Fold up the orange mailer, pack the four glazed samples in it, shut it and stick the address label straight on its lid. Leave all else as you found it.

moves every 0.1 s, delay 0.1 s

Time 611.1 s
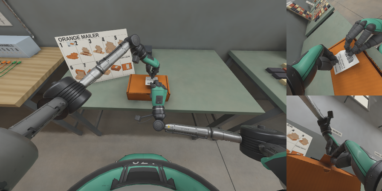C553 R513598341489528595511405529000t516539623i521549625m504551625r488545621l473549609e593583264 L514598359500600500400500497000t513449621i522451625m502451625r487449622l473447609e441562295 E500548

hold
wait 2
L500501500
L500507500
L500512500
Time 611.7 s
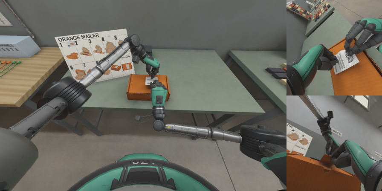C553 R513598341489528595511405529000t516539623i521549625m504551625r488545621l473549609e593583264 L514599359500600500400500497000t513449621i522451625m502451625r487449622l473447609e441562295 E500548

L500513500
L500512500
L499509499
hold
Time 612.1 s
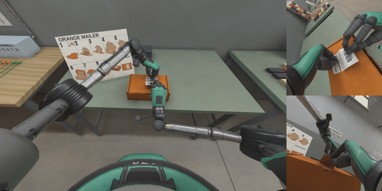C553 R514598341489528595511405529000t515539623i521549625m504552625r488545621l473549609e594584264 L515602360501600500400501497000t513449621i522452625m502451624r487449622l473447609e442563295 E500548

R500500500 L499507500
hold
L499506500
hold
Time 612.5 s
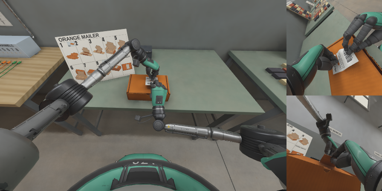C553 R513599341489528595511405529000t515539623i521549625m504552625r488545621l473549609e593584264 L515602360501600500400501497000t513449621i522452625m502451624r487449622l473447609e442563295 E500548

L499505500
hold
hold
Rt501508498i500499500m500498499
